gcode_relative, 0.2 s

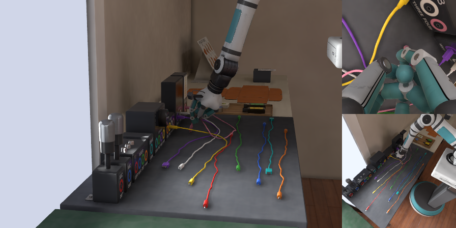R 639 12 54, 44 -22 -87, -18 -97 15, 18, tips 0 19 118, 8 -4 147, 5 9 147, 17 -14 97, 23 8 75. Base. Camera 359 1984 519, 19 -96 -21, -98 -19 0

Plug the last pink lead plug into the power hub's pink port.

G91 G1 X3.4 Y-8.2 Z-1.0 A-0.5 B-1.6 C5.3 S21.9
